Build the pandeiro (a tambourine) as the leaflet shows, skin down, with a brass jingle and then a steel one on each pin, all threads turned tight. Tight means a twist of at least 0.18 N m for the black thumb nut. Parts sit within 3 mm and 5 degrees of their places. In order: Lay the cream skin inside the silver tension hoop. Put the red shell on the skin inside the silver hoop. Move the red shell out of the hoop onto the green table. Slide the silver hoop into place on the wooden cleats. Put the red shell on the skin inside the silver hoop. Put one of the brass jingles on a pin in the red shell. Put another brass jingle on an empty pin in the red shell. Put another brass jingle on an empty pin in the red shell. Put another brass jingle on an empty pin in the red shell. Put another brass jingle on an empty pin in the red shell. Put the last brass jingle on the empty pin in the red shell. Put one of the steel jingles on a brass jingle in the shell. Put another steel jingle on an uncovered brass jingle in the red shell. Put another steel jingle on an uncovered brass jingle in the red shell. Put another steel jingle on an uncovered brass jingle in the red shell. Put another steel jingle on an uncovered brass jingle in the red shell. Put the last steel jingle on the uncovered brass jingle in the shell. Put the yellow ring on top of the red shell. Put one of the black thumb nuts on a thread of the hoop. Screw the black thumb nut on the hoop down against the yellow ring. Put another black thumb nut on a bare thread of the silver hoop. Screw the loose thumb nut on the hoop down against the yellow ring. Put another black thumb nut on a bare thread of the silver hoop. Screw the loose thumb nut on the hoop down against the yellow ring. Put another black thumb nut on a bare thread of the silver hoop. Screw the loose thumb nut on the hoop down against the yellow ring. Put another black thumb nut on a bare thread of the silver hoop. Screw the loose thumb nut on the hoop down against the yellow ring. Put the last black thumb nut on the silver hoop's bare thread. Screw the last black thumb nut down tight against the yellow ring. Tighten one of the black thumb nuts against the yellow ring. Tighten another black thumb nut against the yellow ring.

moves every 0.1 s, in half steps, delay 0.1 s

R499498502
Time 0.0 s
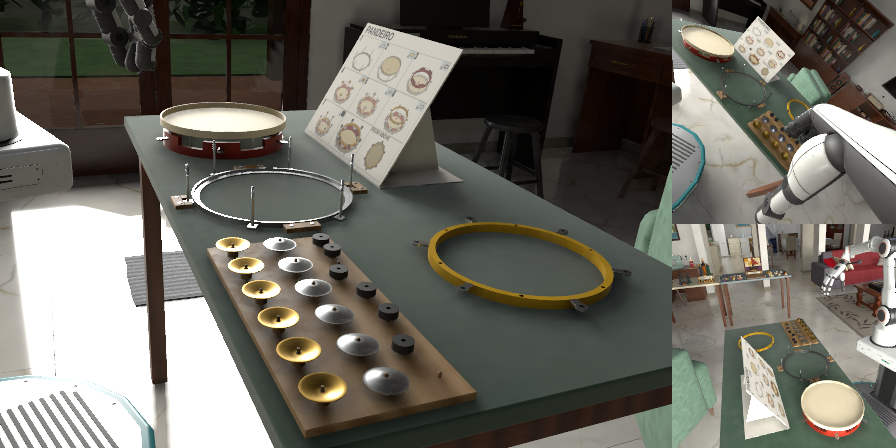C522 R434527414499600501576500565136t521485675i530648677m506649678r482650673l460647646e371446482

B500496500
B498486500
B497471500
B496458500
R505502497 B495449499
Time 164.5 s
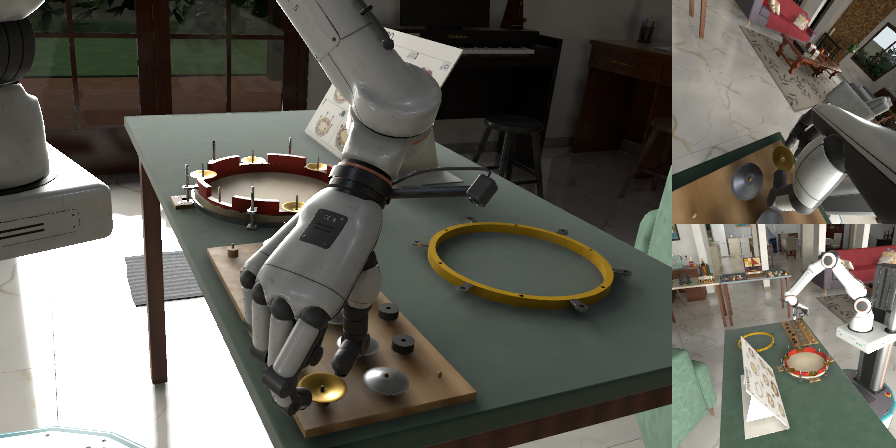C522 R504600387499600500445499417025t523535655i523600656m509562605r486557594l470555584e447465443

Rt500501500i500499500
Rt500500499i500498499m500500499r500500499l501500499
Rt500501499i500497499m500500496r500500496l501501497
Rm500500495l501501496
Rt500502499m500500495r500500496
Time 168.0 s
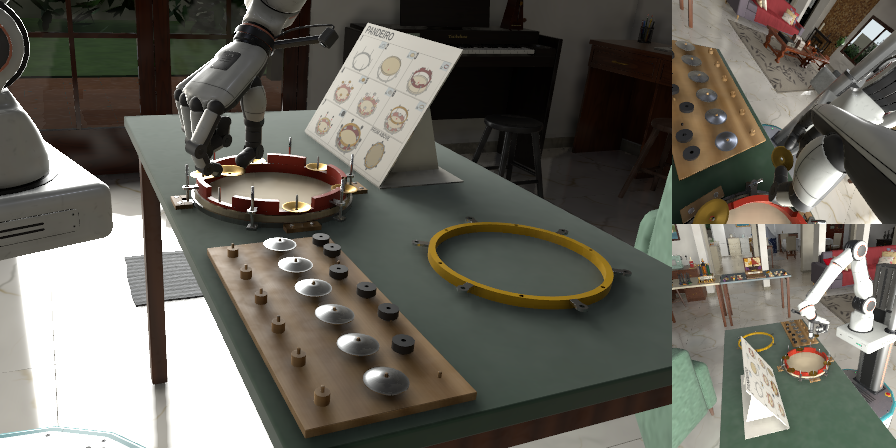C522 R464581498501600498443499418020t523538654i524596656m509563594r485559584l469558576e417449483

R473530565
R484540543
R491540522
R495532509
R499518502
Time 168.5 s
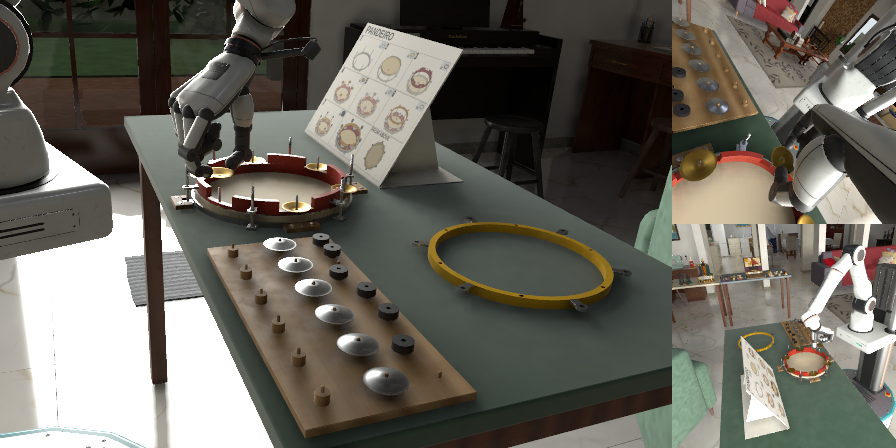C522 R459589511500600498443499418020t523538654i524596656m509563594r485559584l469558576e421453492

hold
hold
hold
R499502496
R500504494
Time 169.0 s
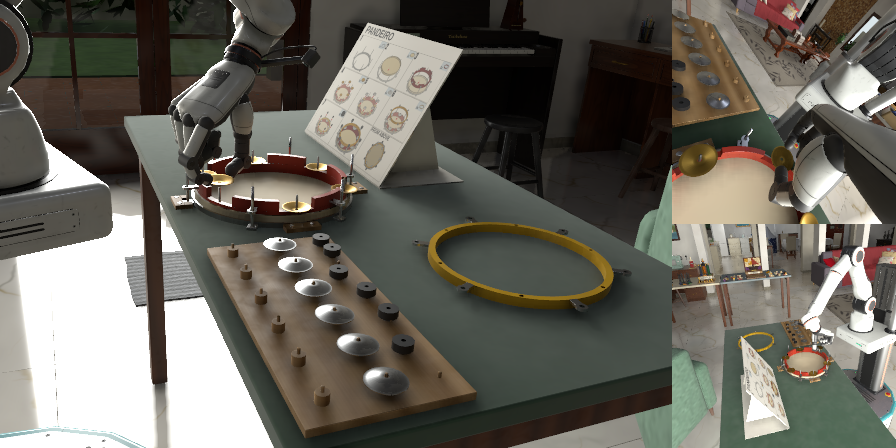C522 R459591511500600500443500418020t523538654i524596656m509563594r485559584l469558576e421453492

R499506496
R499508497
R501510498
R501510498
R501510498
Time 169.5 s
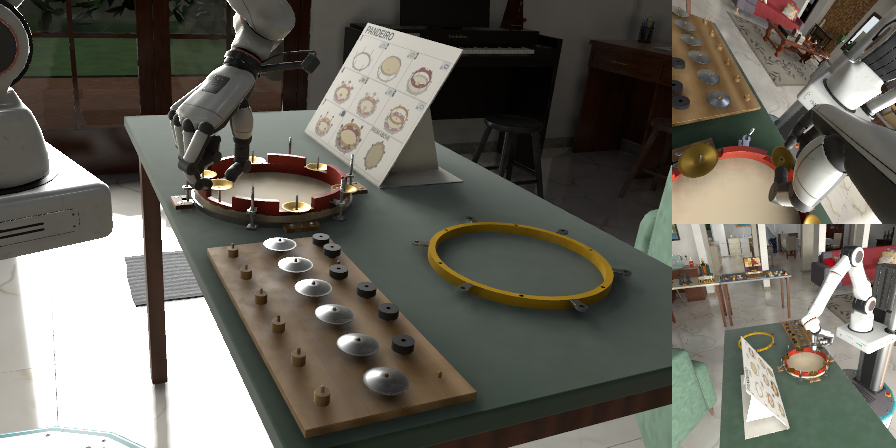C522 R459594511500600499443499418020t523538654i524596656m509563594r485559584l469558576e422454493

R499510497
R498510499
R498508499t501502500
R500508500
R501510498
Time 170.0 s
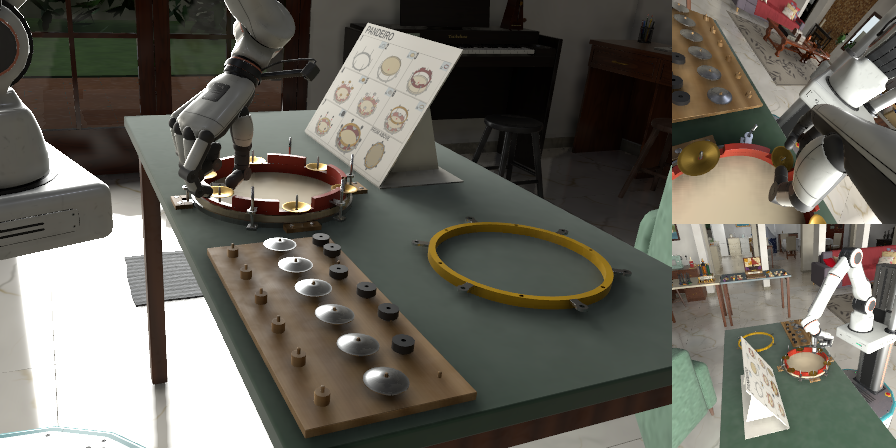C522 R459596511500600499443499418020t524538655i524596656m509563594r485559584l469558576e424455494

R501510498
R499508497
R499506497
hold
hold
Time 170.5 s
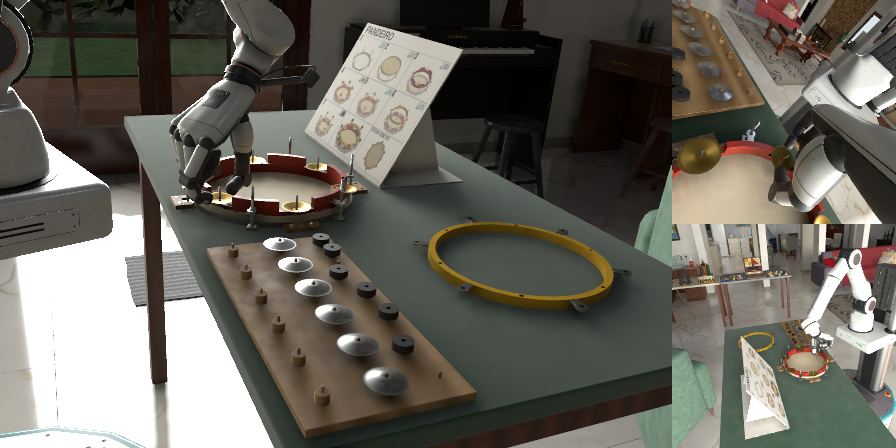C522 R459599511500600500443500418020t524538655i524596656m509563594r485559584l469558576e425456495

hold
Rt500501500i500499500
Rt500500499i500499500
Rt500499500i500501500
Rt500498500i500502500
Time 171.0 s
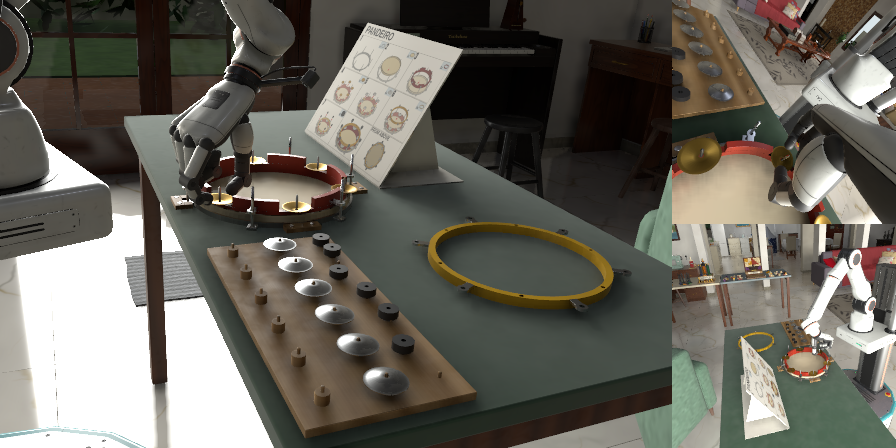C522 R459599511500600500443500418021t524538655i524596656m509563594r485559584l469558576e425456495

Rt500497500i500503500
Rt499495500i499504500m500499502r500499502l500499502
Rm500499506r500500503
Rm500499508r500500503l500499502
Rm500500508r500500503l501500502
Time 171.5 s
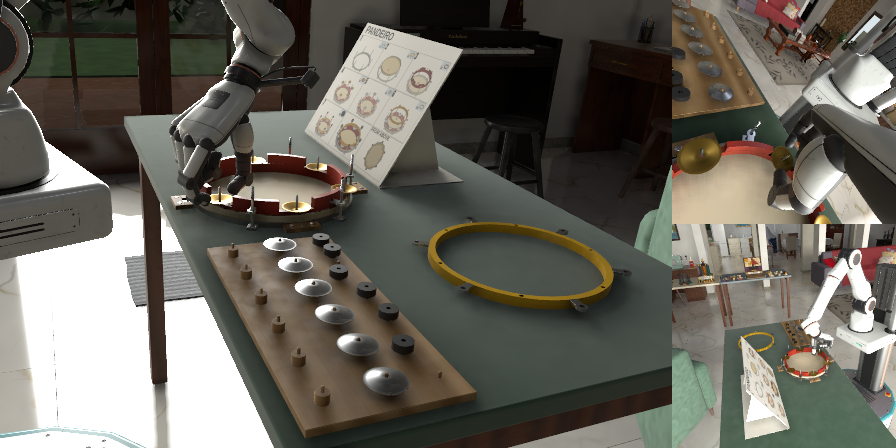C522 R459599511500600500443500418027t523533655i523601656m509562600r486559586l469557578e425456495

Rm500500505r500500503l501500502
R500498500m500500503r500500503l501500502
Rr500500503l500500502
R499488497m500500501r500500503l500500502
R499474497r500500503l500500502
R502454494r500499502l501500502
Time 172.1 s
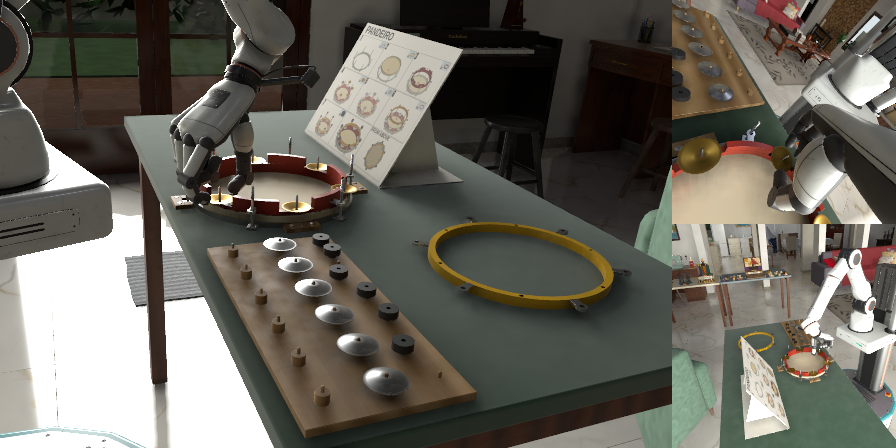C522 R459597511500600500443500418028t523532655i523601656m509562605r486558591l469557581e423455494

R507438490500498500500r500499502
R522432471500492500500l501499501
R540440445499486502500l500499501
R555460425497480501500
R567480412498476499500l501499501
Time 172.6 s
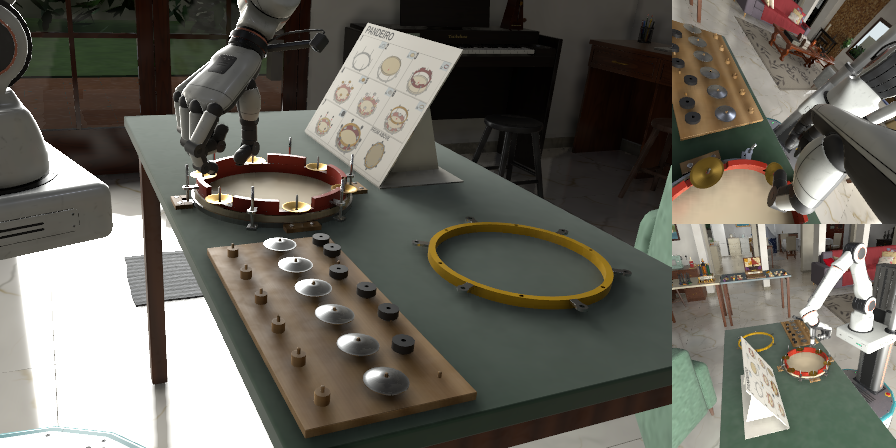C522 R465582502499600501450500413028t523532655i523601656m509562605r486557594l469556584e417449483

R570496409498474499500
R568504410498474499500l501500501
R562518417497478497500
R550536432497482497500
R536552452497488497500
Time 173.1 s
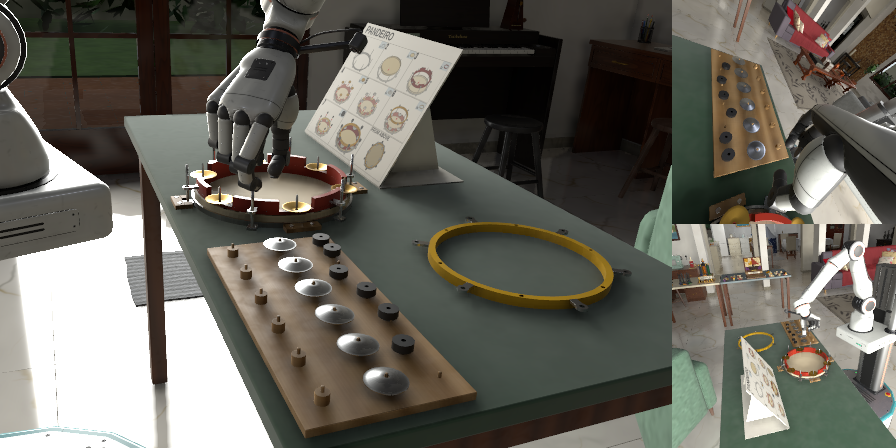C522 R483583479498600501470501404028t523532655i523601656m509562605r486557594l470555585e422449477

R519554472
R509550486
R504540495
R501524498
R498508499
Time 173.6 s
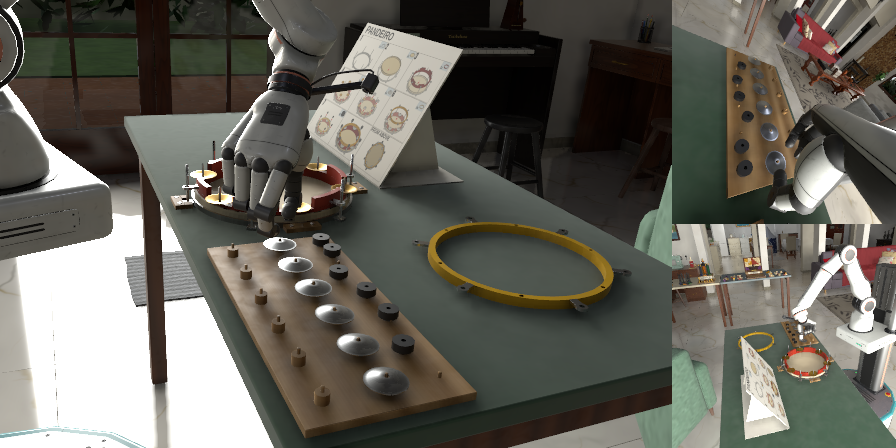C522 R487596474499600500474500404028t523532655i523601656m509562605r486557594l470556585e430453480

hold
hold
hold
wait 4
R498506499
R498514499
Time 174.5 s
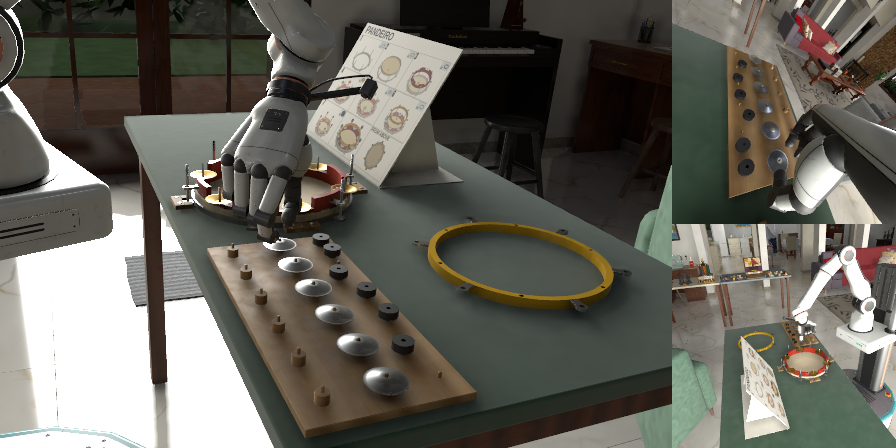C522 R487597474499600500474500403028t523532655i523601656m509562605r486557594l470556585e430454480

R498518499
R498518499500498500500
R500514500
R500508500
hold
